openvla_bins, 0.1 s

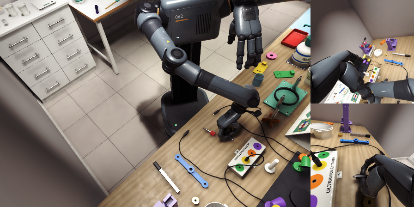R 341 156 955, 24 83 50, -97 25 6, 0, tips 16 36 107, 25 57 108, 6 45 64, -14 42 56. L 257 -161 645, 12 59 80, -11 -79 60, 96, tips 17 13 122, 29 -106 123, 6 -107 125, -18 -107 121. Base. Camera 911, -12 -59 -80

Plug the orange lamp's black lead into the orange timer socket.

128 127 127 128 128 128 0 128 128 128 128 128 128 128 128 128 128 128 128 128 128 128 128 128 128 255 128 128 128 128 128 128 128 128 128 128 128 128 128 128 128
